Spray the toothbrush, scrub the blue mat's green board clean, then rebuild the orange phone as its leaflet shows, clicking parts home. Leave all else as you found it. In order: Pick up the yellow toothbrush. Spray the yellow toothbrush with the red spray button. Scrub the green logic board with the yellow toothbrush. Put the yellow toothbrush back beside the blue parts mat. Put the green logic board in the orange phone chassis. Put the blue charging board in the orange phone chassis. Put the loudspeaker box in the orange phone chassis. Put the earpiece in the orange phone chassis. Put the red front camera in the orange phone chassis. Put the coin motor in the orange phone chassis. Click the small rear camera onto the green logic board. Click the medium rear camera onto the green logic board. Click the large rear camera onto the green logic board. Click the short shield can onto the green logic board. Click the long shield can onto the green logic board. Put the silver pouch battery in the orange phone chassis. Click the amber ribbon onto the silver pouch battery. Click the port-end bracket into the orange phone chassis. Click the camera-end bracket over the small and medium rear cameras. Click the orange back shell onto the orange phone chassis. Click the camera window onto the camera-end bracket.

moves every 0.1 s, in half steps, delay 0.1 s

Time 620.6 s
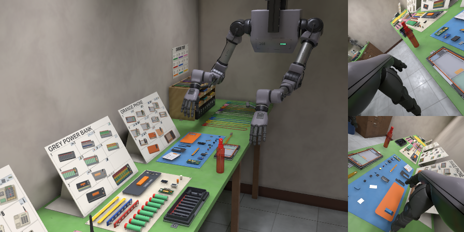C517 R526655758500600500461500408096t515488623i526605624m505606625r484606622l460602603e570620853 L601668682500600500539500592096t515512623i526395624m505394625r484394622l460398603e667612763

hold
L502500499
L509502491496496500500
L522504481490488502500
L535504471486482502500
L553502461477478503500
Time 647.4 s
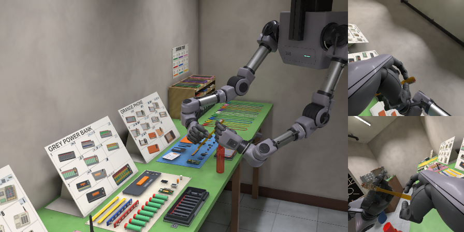C517 R537647629571536439443479421010t515529609i522564610m505543574r489540566l473537559e582606712 L548630632457467584575539554000t515466608i522446609m505455563r488457555l472460551e653622627

R488494512
R473486523
R466484528
R473484523
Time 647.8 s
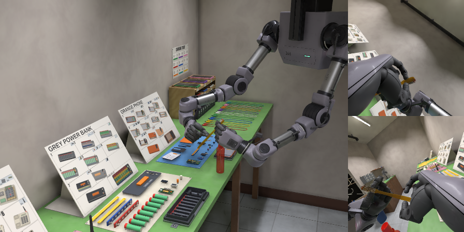C517 R533646632571536439443479421010t515529609i522564610m505543574r489540566l473537559e580605713 L548630632457467584575539554000t514466608i522446609m505455563r488457555l472460551e653622627

R482490514
R489494509
hold
hold
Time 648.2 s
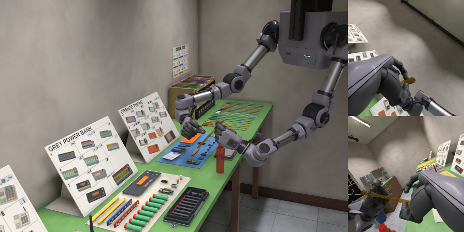C517 R530644635571536439443479421010t515529609i522564610m505543574r489540566l473537559e576603715 L548630632457467584575539554000t514466608i522446609m505455563r488457555l472460551e653622627

hold
hold
hold
Rt504502501i500504502m500500501
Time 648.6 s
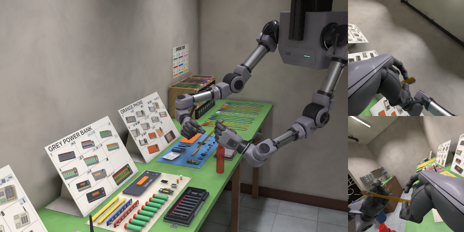C517 R530644635571536439443479421010t515529609i522564610m505543574r489540566l473537559e576603715 L548630632457467584575539554000t514466608i522446609m505455563r488457555l472460551e653622627

Rt524514502i502519509m500499515r500499507l500500502
Rt542532495i504546508m500529545r500508533l500500515
Rt543548481i506562493m500581544r497549553l496524541 Lt504487494l500499500
Rt522555468i506556479m500601513r492593532l486568535
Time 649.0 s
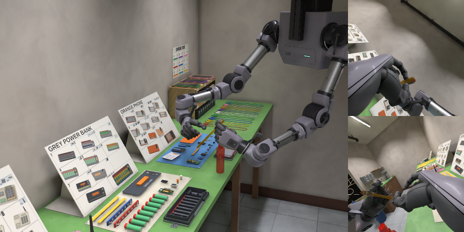C517 R530644635571536439443479421013t550549609i525598620m505555610r489541589l473536570e576603715 L548630632457467584575539554000t514466608i522446609m505455563r488457555l472460551e653622627

Rt496546470m500575485r492591499l483582506
Rt487527482i501512489
Rt492509495i500499501m500507495r498516488
Rt498494506i497477519m500478513r501494504l499504497
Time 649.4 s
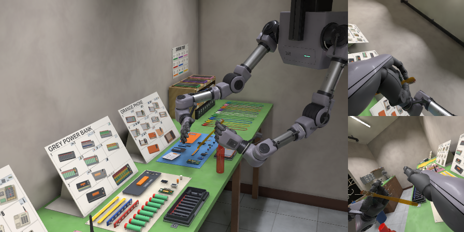C517 R530644635571536439443479421028t558602575i530641599m505647608r481639604l457619588e576603715 L548630632457467584575539554000t514466608i522446609m505455563r488457555l472459551e653622627

Rt495479512i494445529m500431515r504456518l504484512
Rt485466511i492423522m500404481r508413499l513440513
Rt472457503i493430505m500426454r507415461l516421482
Rt470461494i496459496m500468455r503450451l511442462
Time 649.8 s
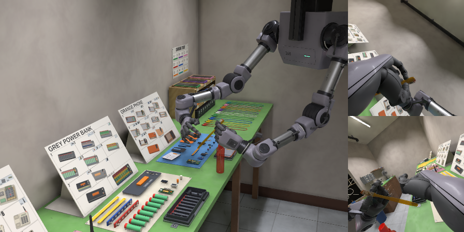C517 R530644635571536439443479421000t547577587i523575629m505559609r487568614l465578603e576603715 L548630632457467584575539554000t515466608i522446609m505455563r488457555l472459551e653622627

Rt481478494i499483496m500494479l504478463
Rt490489497m500499493r500498490
Rt496496497r500500494
R502498499501498502500t499498499i500501500r500501495l500500498 L504504494499500498500
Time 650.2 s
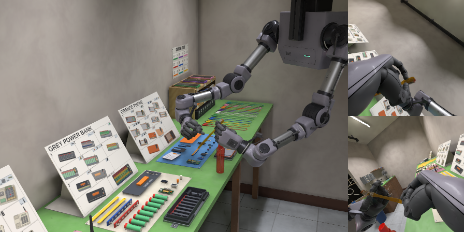C517 R530644635571536439443479421000t522546582i520548625m505544575r489539570l473537561e576603715 L548630632457467584575539554000t515466608i522446609m505455563r488457555l472459551e653622627

R507496501499496507500t499499498i500499500 L508510483494500496500
R515494500496490515500r500500499l500500499 L511516475485504491500
R524492500493486523500 L509522476476506486500
R526486499490482526500 L506524480471506484500
